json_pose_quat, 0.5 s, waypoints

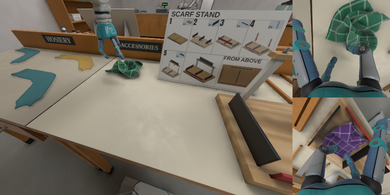R 348 -540 157, -1 -1 -100, -3 100 -1, 21, tips 0 -16 124, 92 0 112, 0 19 124, -93 0 112. L 587 323 101, -1 -1 -100, 87 -48 0, 36, tips 0 25 123, 97 0 108, 0 -25 123, -94 0 111. Base. Head 16 43. Camera 156 23 275, 70 20 -68, 28 -96 0
{"right": {"position": [0.348, -0.540, 0.157], "rotation": [0.003, 0.014, -1.000, 0.007], "gripper": 0.021, "thumb": [0.000, -0.016, 0.124], "index": [0.092, 0.000, 0.112], "middle": [0.000, 0.019, 0.124], "ring": [-0.093, 0.000, 0.112]}, "left": {"position": [0.587, 0.323, 0.101], "rotation": [0.001, 0.861, 0.508, -0.004], "gripper": 0.036, "thumb": [0.000, 0.025, 0.123], "index": [0.097, 0.000, 0.108], "middle": [0.000, -0.025, 0.123], "ring": [-0.094, 0.000, 0.111]}, "base": [0.000, 0.000, 0.000], "head": [0.279, 0.749]}

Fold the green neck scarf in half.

{"right": {"gripper": 0.000, "thumb": [0.000, 0.022, 0.111], "index": [0.021, 0.000, 0.132], "middle": [0.000, 0.020, 0.130], "ring": [-0.018, 0.000, 0.131]}, "left": {"position": [0.586, 0.323, 0.101], "ring": [-0.096, 0.000, 0.108]}, "base": [0.000, 0.000, -0.001], "head": [0.277, 0.747]}
